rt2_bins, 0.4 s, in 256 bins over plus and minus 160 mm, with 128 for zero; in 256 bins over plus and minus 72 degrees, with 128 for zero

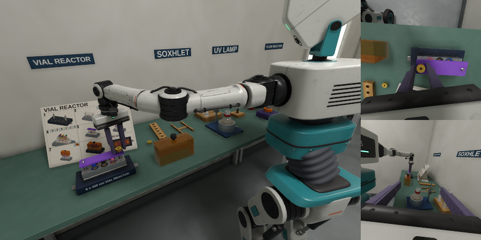R 449 -102 1085, -8 99 -7, 100 8 3, 128. L 203 773 940, 0 0 -100, -50 87 0, 35. Base. Camera -448 614 1331, 90 -17 -41, -20 -98 -5

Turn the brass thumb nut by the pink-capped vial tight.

0 128 128 128 128 128 128 0 128 128 128 128 128 129 218 128 128 128
